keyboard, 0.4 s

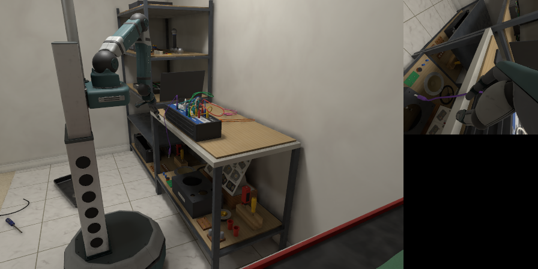R -275 496 1645, 46 89 1, -20 10 97, 12, tips 15 28 125, 16 66 125, 6 43 74. Base. Camera 1339, 0 35 94, 100 0 0

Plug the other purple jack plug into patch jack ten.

> a7 f87 w11 i2 e3 j3
